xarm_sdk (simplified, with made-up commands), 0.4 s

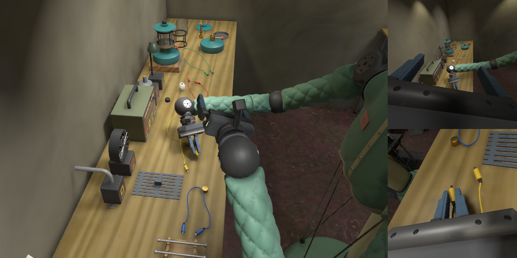R 717 -193 38, -35 70 -63, 90 45 0, 12. L 615 128 533, 23 -97 -7, -91 -19 -36, 110. Base. Camera 604 817 1037, 9 -75 -65, -99 -12 0
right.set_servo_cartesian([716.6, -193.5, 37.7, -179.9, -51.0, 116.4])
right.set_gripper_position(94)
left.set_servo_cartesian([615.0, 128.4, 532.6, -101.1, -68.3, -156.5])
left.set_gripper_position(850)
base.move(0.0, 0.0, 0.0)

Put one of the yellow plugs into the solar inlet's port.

right.set_servo_cartesian([724.7, -158.0, 113.2, -179.9, -50.9, 108.8])
right.set_gripper_position(3)
left.set_servo_cartesian([614.9, 128.4, 532.7, -101.5, -68.3, -156.1])
